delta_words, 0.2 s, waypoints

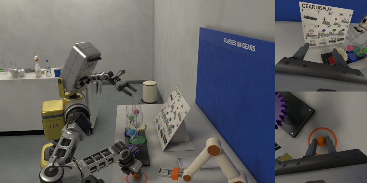R -18 745 1002, 31 87 40, 79 0 -61, 31. L -42 528 1597, 81 50 -30, -34 0 -94, 79. Base. Camera 769, -1 31 95, 100 2 0

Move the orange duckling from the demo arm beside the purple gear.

R right 0 tipaway 0 open 14 L right 0 tipaway 0 B500500500
